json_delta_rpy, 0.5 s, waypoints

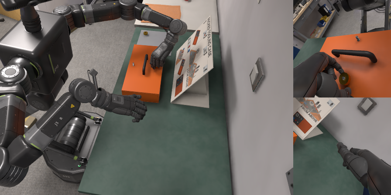R 478 -236 191, 16 5 -99, 95 26 17, 0, tips 64 96 79, 23 77 104, 5 80 110, -13 75 105, -31 66 89. L 530 179 89, 0 1 -100, 68 74 1, 22, tips 15 -21 124, 15 -72 125, 6 -44 74, -10 -40 66, -22 -40 59. Base. Camera 620 -692 862, -11 63 -77, 99 17 0

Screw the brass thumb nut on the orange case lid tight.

{"right": {"position": {"x": -0.7, "y": 1.3, "z": 0.7}, "rotation": {"roll": -0.1, "pitch": 0.0, "yaw": 0.0}, "thumb": {"thumb_x": -0.6, "thumb_y": 0.0, "thumb_z": 0.3}, "index": {"index_x": 0.0, "index_y": 0.1, "index_z": 0.0}, "middle": {"middle_x": -0.4, "middle_y": -0.1, "middle_z": -0.4}, "ring": {"ring_x": 0.1, "ring_y": -0.2, "ring_z": -0.3}, "little": {"little_x": 0.0, "little_y": 0.1, "little_z": 0.0}}, "left": {"position": {"x": -2.8, "y": 2.9, "z": 0.2}, "rotation": {"roll": -0.6, "pitch": 0.4, "yaw": 54.6}, "grip": 0.24, "thumb": {"thumb_x": 0.1, "thumb_y": 1.2, "thumb_z": 0.2}, "index": {"index_x": -0.3, "index_y": -1.3, "index_z": 0.1}, "middle": {"middle_x": -0.2, "middle_y": 0.6, "middle_z": 0.5}, "ring": {"ring_x": 0.0, "ring_y": 0.0, "ring_z": -0.8}, "little": {"little_x": 0.2, "little_y": 0.0, "little_z": 0.0}}, "base": {"forward": 0.0, "left": 0.1, "turn_left": 0.0}}
